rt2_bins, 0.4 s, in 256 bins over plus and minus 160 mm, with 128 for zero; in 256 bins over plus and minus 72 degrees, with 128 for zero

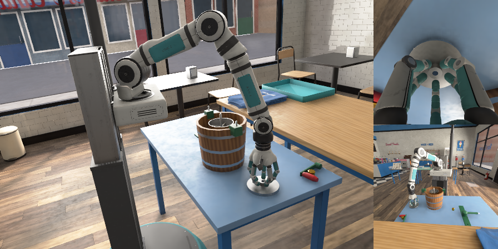R 506 -231 753, 0 -1 -100, -4 100 -1, 40, tips 0 -28 147, 26 -8 147, 17 22 147, -17 23 147, -26 -9 147. Base. Camera 38 -1109 1412, 18 91 -37, 97 -23 -10

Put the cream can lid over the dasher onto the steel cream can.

0 128 128 127 128 128 128 238 128 133 127 122 130 126 124 122 126 132 123 126 134 130 126 128 128 128
